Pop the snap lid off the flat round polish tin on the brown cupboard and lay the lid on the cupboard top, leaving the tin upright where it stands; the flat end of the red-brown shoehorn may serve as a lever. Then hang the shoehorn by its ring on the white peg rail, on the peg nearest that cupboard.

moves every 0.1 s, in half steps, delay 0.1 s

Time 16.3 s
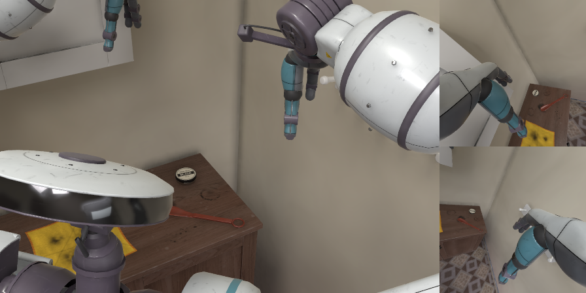C536 R536623448500600500527500596119t521486652i530630654m506630655e595595331 L442620529500600500472500404119t521513652i530370654m506370654e343630476

hold
R512524508508498505500t500503501i500497501m500496500 L486500474509504501500
R531562522520494513500t500507501i500493501m500493500 L462502433522510502500
R546590529529490518500t500510501i500490501m500490500 L443502403531514503500
R548598528532488520500t500504501i500497501m500498500 L441504391533516504500e402528438
R546598529533488519500t500515502i500491501m500494500 L439512398534518503500e400534430
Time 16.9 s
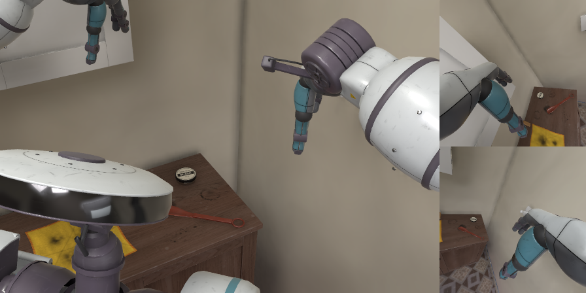C536 R542636454491599514523488597106t522495653i530621655m506622654e605610329 L434620515499598518465516408119t521513652i530370654m506370654e333633471

R540600535532490520500t500502500i500498499m500498500 L437524405532520499500e396552422
R532596539532492520500t500501499i500500499m500496500 L441546425524522492500e393568411
R528598539530492519500t500495499i500505499 L448574448515522484500
R528592539530492519500t500511501i500494501m500494500 L464586470506520475500
R526596540531494522500t500501500i500499500m500499500 L485602493492518471500
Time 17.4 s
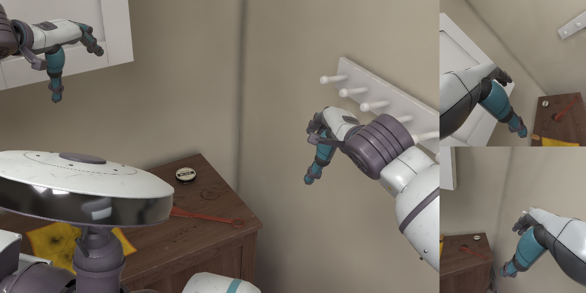C536 R551663465469586541519463591098t521499654i530619655m506618655e621667327 L420634496513590541452542423119t521514652i530370654m506370654e301653443

R523602543530496524500t500509501i500495501m500497500 L504610512483516468500
R518604550529496525500t500493499i500503499m500503500e479628484 L516612524476512466500
R507602556524498525500e482592491 L519612526475510468500
R493598560522500526500e484584511 L519612526474508470500
R479586560516502524500e484596533 L518608523475508472500
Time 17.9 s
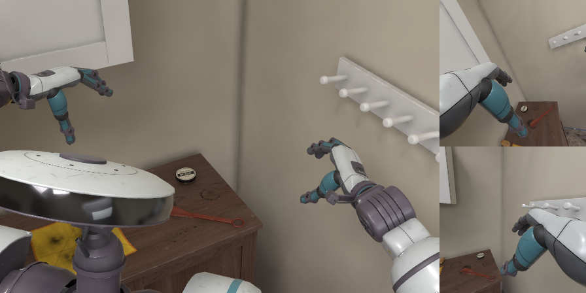C536 R553686478452567556525449582098t521499654i530618655m506618655e618695325 L424660499538589525454541421119t521514652i530370654m506370654e292664427

R471570557508506521500e479608555 L518598521477506476500
R466554557500508519500e469622568 L517588518481506478500
R460546560495508516500e460624586 L518590516481506478500
R449540565487510513500 L516596515481504481500
R442534572481510512500 L514602519481504481500
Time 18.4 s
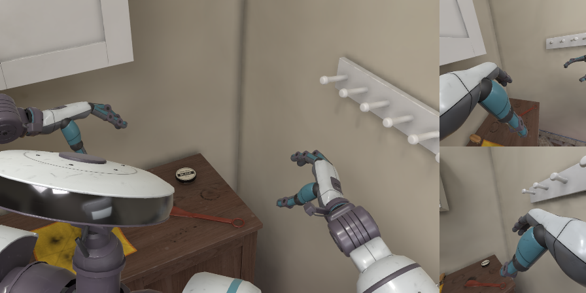C536 R542703495444557560539454580100t521498654i530619655m506618655e609728345 L431687503557582504457534416119t521514652i530370654m506370654e289669422

R439524577476510508500 L513602520485506483500
R439522582472510503500 L512606519485506486500
R441520586467510500500 L509606523488506490500
R443520590464510496500 L509606527491508492500
R446520593464508494500e450490665 L506606535495510497500
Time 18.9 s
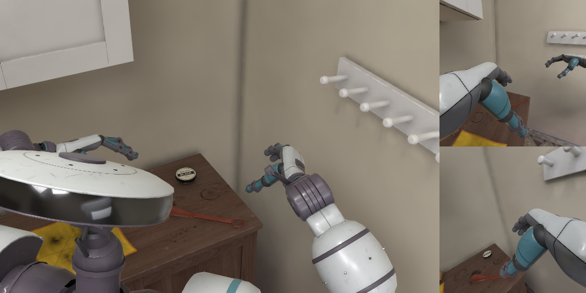C536 R527709514445567550547475585100t521498654i530619655m506618655e599739376 L434711507566575491456529415119t521514652i530370654m506370654e291672426

R445522598463504491500e444478659 L502606542499510502500e525522547
R447524599465502487500e442468648 L497600553505510508500e527522550
R451524599468500487500e445452636 L495592563510512511500e531526553
R454530599472498485500e449442622 L493586571514514516500
R455530601475494484500e444442611 L489574581518516521500
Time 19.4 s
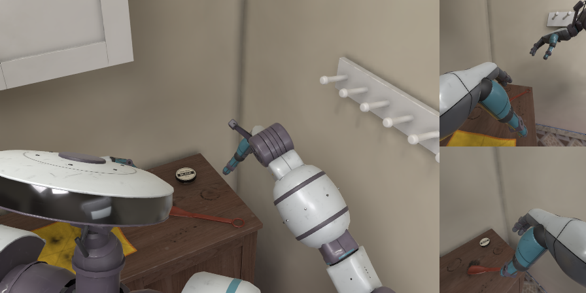C536 R512717541455586525547500588100t521498654i530619655m506618655e582730421 L434739523560579486444529422119t521514652i530370654m506370654e299681441

R455534601477492483500e435450603 L486564589520516525500
R454536599481490481500e427454596 L486556593522514526500
R452538598485488479500e425456588 L486548597523514527500
R451536597490486479500e421454580 L486540600525516528500
R450538594491482480500e416456572 L485534602525516528500
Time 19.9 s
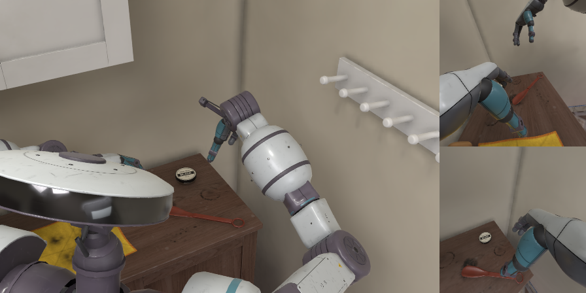C536 R499727566469595504538509592100t521498654i530619655m506618655e562716446 L429754548539592495427527438119t521514652i530370654m506370654e311688457

R446536593496480481500e424440568 L487528603526514526500
R442540591500478478500e434420563 L487528603525514528500
R442538588502476478500e426422557 L488524594523514527500
R440534587506474480500 L493512560515508517500
R433536583507474481500 L497504519507502507500
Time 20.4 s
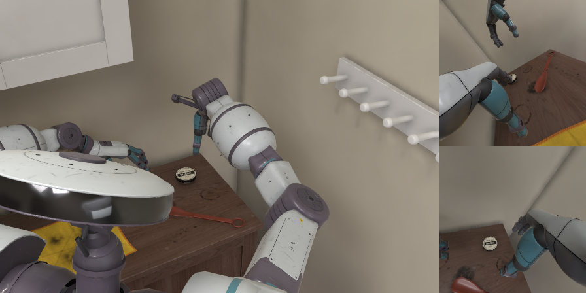C536 R483737589487599496518506598100t521498654i530619655m506618655e538698463 L425761572519598508415521452119t521514652i530370654m506370654e324691469

R429536578508472479500e377460541
R432530570509472482500e377448533
R459520545509484489500e423464517
R490508520e478490505
R507504504504500500500 L504500500
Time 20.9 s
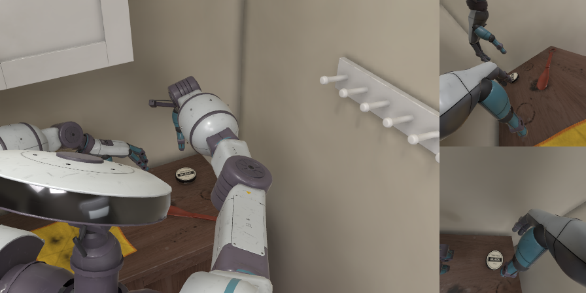C536 R470742602501600499501501600100t521498654i530619655m506618655e513688470 L424761572518598510415521452119t521514652i530370654m506370654e324690469

hold
R502500501 L502496501
hold
L496500500
R500502500 L497500501
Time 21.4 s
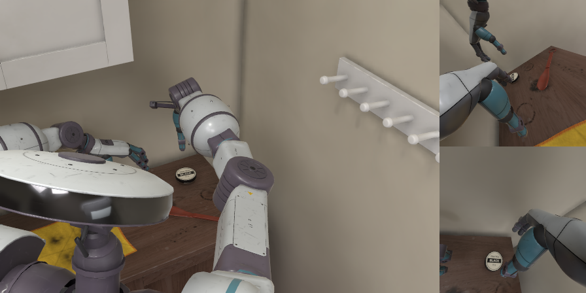C536 R470743603500600500501500600100t521498654i530619655m506618655e514689470 L424761572518598510415521452119t521514652i530370654m506370654e324690469

R502502501
hold
hold
hold
Lt506497501i500497499m500499500
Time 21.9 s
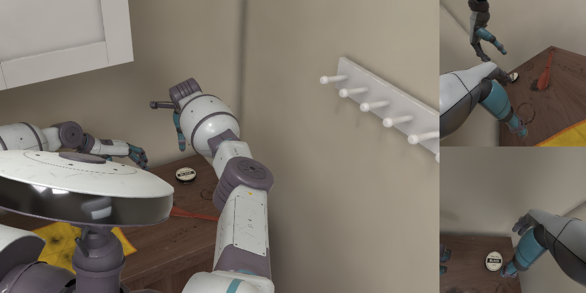C536 R471743603500600500501500600100t521498654i530619655m506618655e514689470 L424761572518598510415521452119t521514652i530370654m506370654e324690469

Lt542471502i502484493m500490499
Lt570435487i505467481m500473494
Lt566402462i507459470m500456483
R500500500 Lt521392443i505471477m501459480
Lt485419452i503484485m501469478
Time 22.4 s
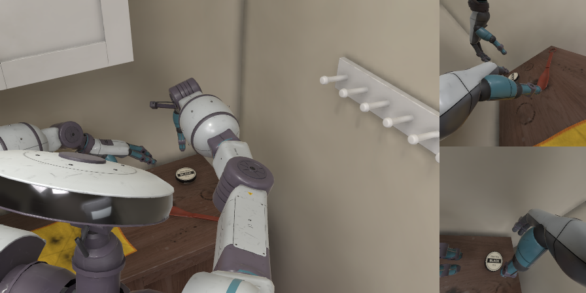C536 R471743603500600500501500600100t521498654i530619655m506618655e514689470 L424761572518598510415521452069t601418620i536332630m506327640e324690469

hold
Lt487485490i501496495m500492492
Lt491493497i500500499
R500510500 L501508498e499520497
R498530499497500501500e515516507 L502528497i501495494e498562492
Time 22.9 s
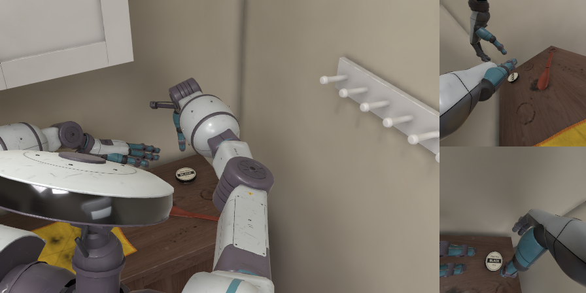C536 R471743603500600500501500600100t521498654i530619655m506618655e514689470 L424761572518598510415521452033t575373592i537330628m506310626e324692469

R499554497e527530513 L500552496497500501500e496602491
R500562500e536540514 L499562497t500500499e499620490
R500554504e534538514 L501556503e503616488
R500544500e527536513 L502548501t499499500i500501500e503600492
R501536498e526534512 L500540500i500501500e503586495
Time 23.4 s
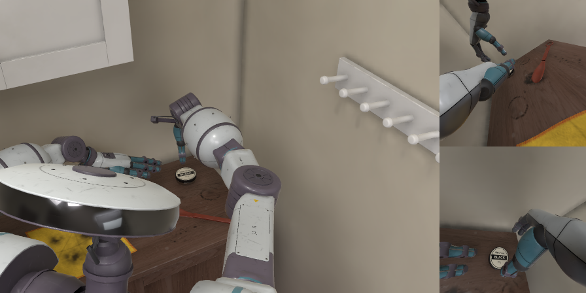C536 R471758603500600499501501600100t521498654i530619655m506618655e520697473 L424775572518598508415520452034t573373592i537325623m506310626e324714467

R500530500e522532509 L500532500e503578495
R502534501e521532508 L503536499i500495493e505578496
R499534502e521530508 L502536504e508582495
R499530502e519528507 L502532504e510586495
R500518500e517522506 L502522501503500499500e510580495
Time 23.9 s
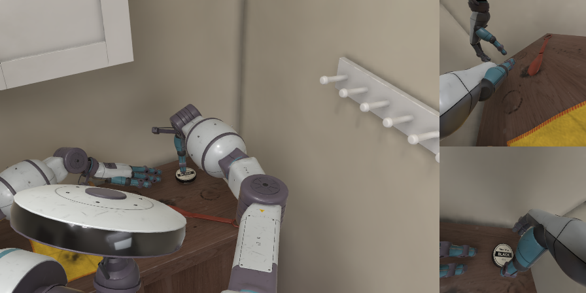C536 R471767603500600499501501600100t521498654i530619655m506618655e526706475 L424784572518598509415520452033t573372592i537327625m506310626e325736465

R502502501503500499500e512504503 L502504501i501496495e510558495
Re506494502 Le511530498
hold
L498504499i500501500
hold
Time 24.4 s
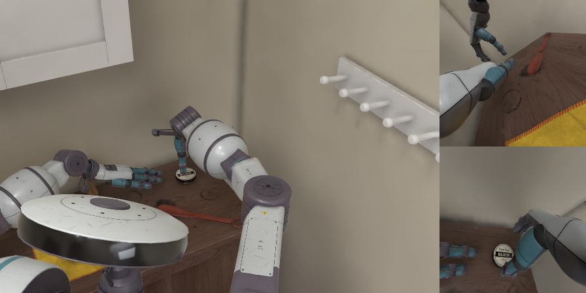C536 R471768603500600501501499600100t521498654i530619655m506618655e528707476 L424785572518598510415521452034t573372592i537326623m506310626e327749464

R500504500 L500504500
R498520489 L509510501i501494493
R494540480497500501500 L519516503
R496548481 L527522505
R498542492 L529524507i500496495
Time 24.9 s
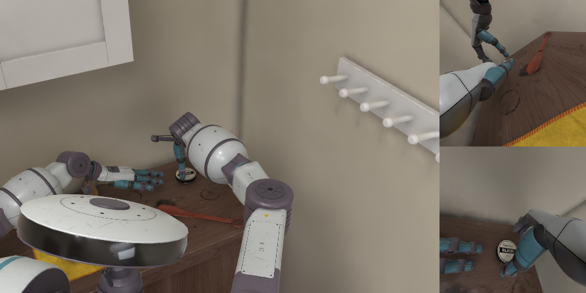C536 R470774600500600500501500600100t521498654i530619655m506618655e530710476 L427788573518598510415521452034t573372592i537326623m506310626e330751466

R498536496 L527526505i500501500
R498532499 L526522504
R500520500 L517516504
L508506503i501494493
hold
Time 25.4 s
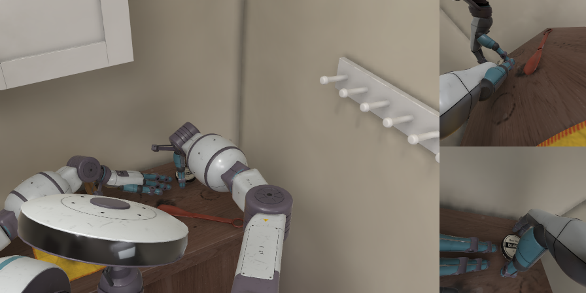C536 R470781600500600499501501600100t521498654i530619655m506618655e530714475 L432793574518598510415521452032t573372592i537330628m506310626e334754467

hold
hold
R500502500 Li499500500
L500502500
L501502498
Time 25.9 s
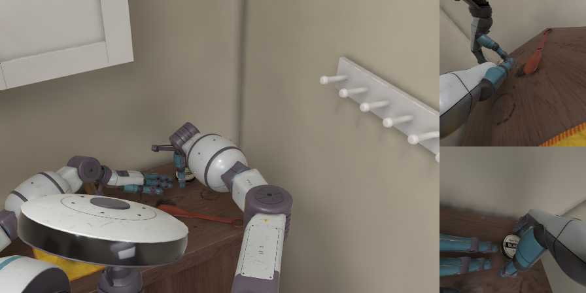C536 R470781600500600499501501600100t521498654i530619655m506618655e530714475 L433793574518598510415521452033t573372592i537326624m506310626e334754467

Li500500499
hold
Li501500499
Li501494493
R500502500 L500504500
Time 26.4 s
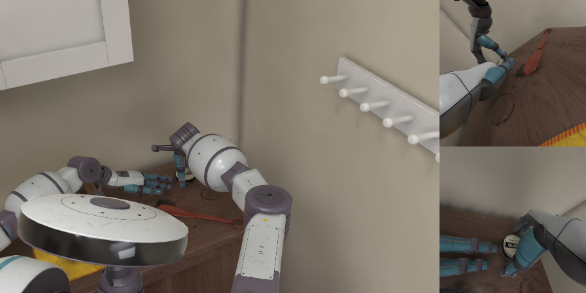C536 R470781599500600499501501600100t521498654i530619655m506618655e530714475 L433793574518598510415521452032t573372592i537330628m506310626e334754467

R500506500 L500508500
R500510500 L500510500
R500512500 L500512500i500501500
R500512500 L500512500i500501500
R500512500 L500512500
